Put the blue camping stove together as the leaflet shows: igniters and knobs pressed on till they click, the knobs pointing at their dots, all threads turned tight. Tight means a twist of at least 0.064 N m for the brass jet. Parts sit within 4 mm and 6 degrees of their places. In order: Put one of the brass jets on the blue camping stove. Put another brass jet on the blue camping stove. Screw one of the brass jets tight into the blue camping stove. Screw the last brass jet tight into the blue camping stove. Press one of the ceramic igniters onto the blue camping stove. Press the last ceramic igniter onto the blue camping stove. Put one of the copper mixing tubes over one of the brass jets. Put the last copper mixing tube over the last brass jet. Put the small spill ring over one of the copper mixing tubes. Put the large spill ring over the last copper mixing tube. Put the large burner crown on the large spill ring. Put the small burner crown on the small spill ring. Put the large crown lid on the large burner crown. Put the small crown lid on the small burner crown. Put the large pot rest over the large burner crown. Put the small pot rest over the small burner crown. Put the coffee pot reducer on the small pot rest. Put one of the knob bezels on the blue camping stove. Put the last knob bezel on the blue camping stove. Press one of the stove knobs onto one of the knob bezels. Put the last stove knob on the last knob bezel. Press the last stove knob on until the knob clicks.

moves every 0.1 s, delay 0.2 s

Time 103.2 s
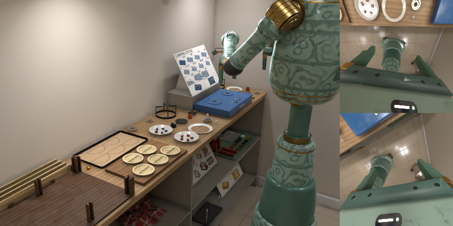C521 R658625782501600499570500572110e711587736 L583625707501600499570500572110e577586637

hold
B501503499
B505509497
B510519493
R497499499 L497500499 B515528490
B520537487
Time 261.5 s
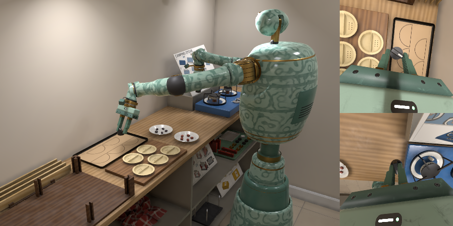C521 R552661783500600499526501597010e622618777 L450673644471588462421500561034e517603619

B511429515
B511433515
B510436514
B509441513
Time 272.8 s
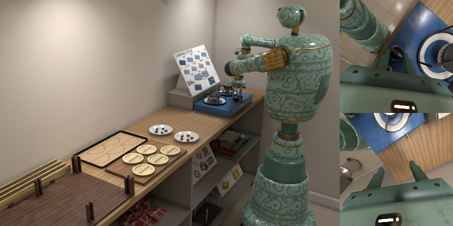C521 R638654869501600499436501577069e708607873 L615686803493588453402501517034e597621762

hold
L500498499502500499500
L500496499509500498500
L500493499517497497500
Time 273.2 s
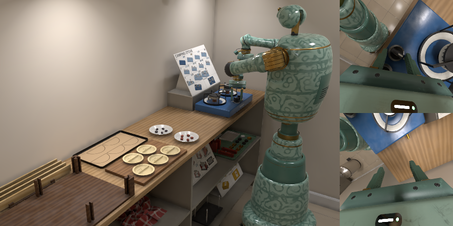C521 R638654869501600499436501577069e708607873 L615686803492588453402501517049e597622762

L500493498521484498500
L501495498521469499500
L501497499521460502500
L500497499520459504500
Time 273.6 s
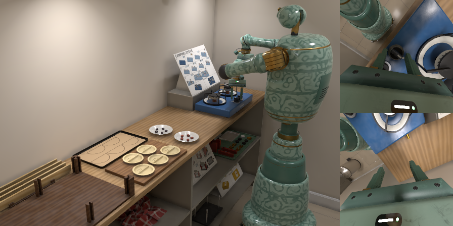C521 R638654869501600499436501577069e708607873 L615684803499597475400500503049e587623753

L500499499513460504500
L501500499506459502477
L501501500501459501500
L500500500500462500500e499498501
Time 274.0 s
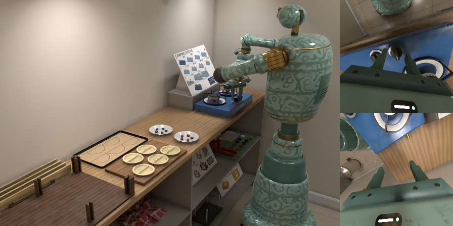C521 R638654869501600499436501577069e708607873 L615683803501600499416501446049e579625741

L500499500500476500500
hold
hold
hold
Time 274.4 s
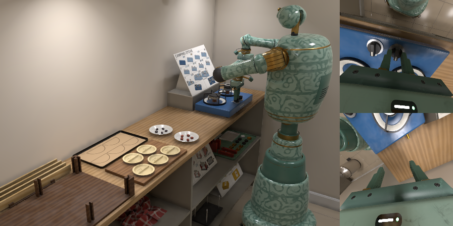C521 R638654869501600499436501577069e708607873 L615683803501600500447500415026e578624740

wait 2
L500501499
L500502499500500501474
L500502500
L500501500
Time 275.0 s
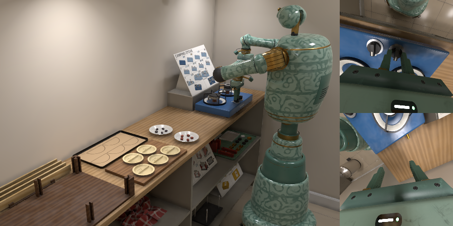C521 R638654869501600499436501577069e708607873 L615684803501600500446500416026e578624740

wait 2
L500504500
L500508500
L500512500
L500515500
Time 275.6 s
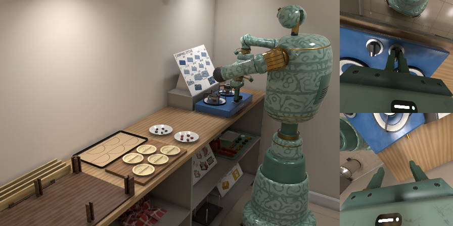C521 R638654869501600499436501577069e708607873 L615684803500600500447500415010e578624741

L500516500
hold
hold
L499507500
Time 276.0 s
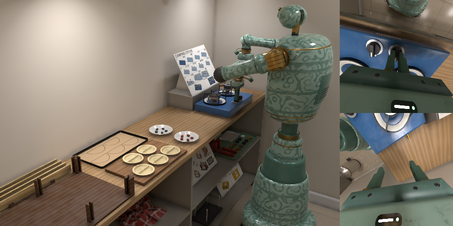C521 R638653869501600499436501577069e708607872 L615684803500600500447500416010e578624741

R499500502 L500500500
L500498500
hold
hold
hold
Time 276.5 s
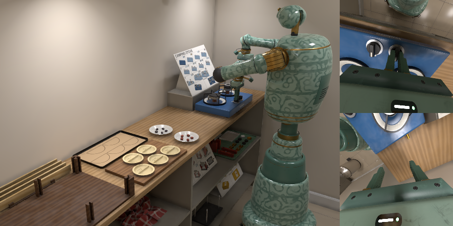C521 R638654870501600499436501577069e708608873 L615684803501600500447500415010e578624741

L500498500500500500513
hold
hold
hold
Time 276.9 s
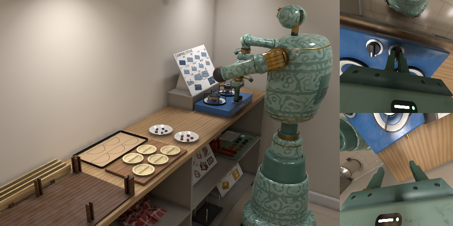C521 R638653870501600499436501577069e708607873 L615684803501600500447500415021e578624741

L500498499
L500492500
L500483500
L500470499500499500500
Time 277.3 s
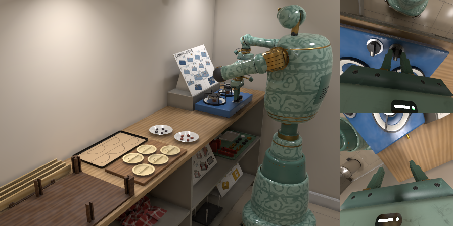C521 R638654870501600499436501577069e708607873 L615683803500600500447500415023e578624741

L499459497500497500500
L496451490500489500500
L491448481500479500500
L487458473500470500500
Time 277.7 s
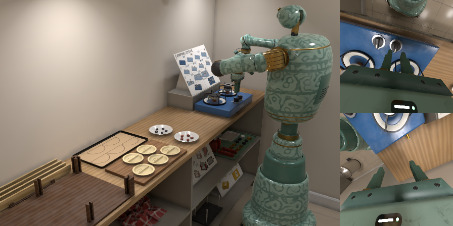C521 R638654870501600499436501577069e708607873 L614670802500600500449500414023e575616742

L484472469499465499500
L483484467499463499500
L483491467499462500540e486484466
L483496467499462500540
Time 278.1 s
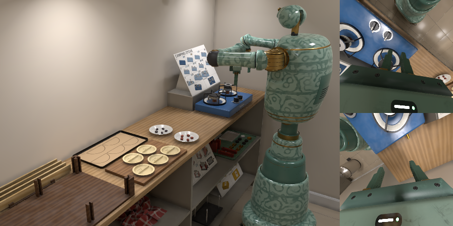C521 R638654869501600499436501577069e708607873 L609654791501600500491500400023e568599733

L482499467499462500535
L482500467500461499500
L483500467500462500500
L484500469499465500500
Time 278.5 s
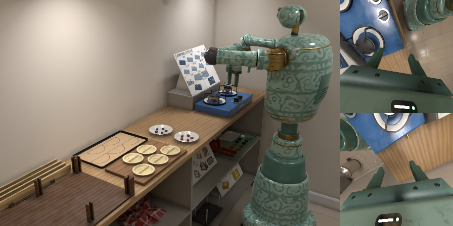C521 R638654870501600499436501577069e708607873 L602653778500600500543500410070e563593719

L487500474499470500500
L490500481499478500500
L493500487500485500500
L497500493500492500500
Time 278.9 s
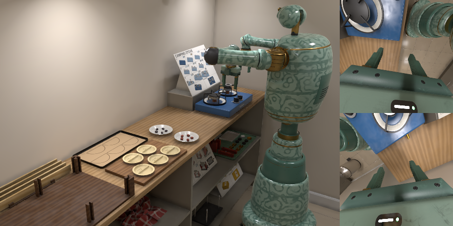C521 R638654869501600499436501577069e708607873 L595653766500600500580500441070e561589704

hold
hold
hold
hold
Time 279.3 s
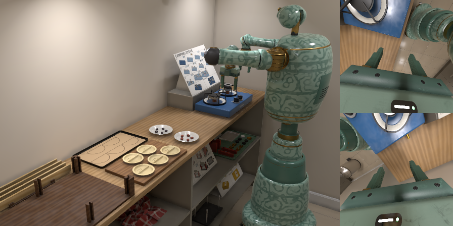C521 R638654870501600499436501577069e708607873 L594653763500600500586500449070e561589699

hold
hold
hold
hold
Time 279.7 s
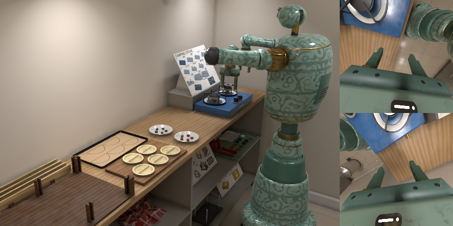C521 R638654870501600499436501577069e708607873 L594653763500600500586500449070e561589699

hold
hold
hold
hold
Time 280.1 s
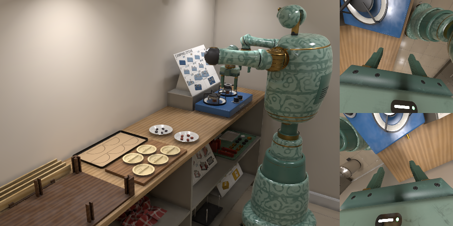C521 R638654870501600499436501577069e708607873 L594653763500600500586500449070e561589699

done
